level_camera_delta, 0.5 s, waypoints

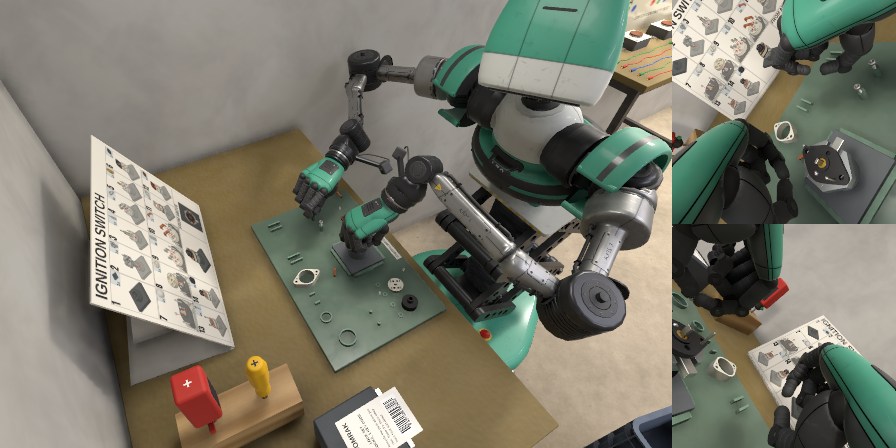R -59 654 612, -44 80 -41, -31 -57 -76, 3, tips 18 34 106, 18 60 108, 6 43 74, -10 40 66, -21 39 60. L 56 654 524, 2 99 -12, 99 0 11, 0, tips 17 -37 107, 20 -52 108, 7 -43 68, -9 -41 60, -22 -40 55. Base. Camera 745, 0 74 67, 100 0 0

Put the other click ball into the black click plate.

R500500500500500500499i500499500m500500500r500500500l501499500 L489502548500482500500t501497498i500502499m500500499r499499499l500500499
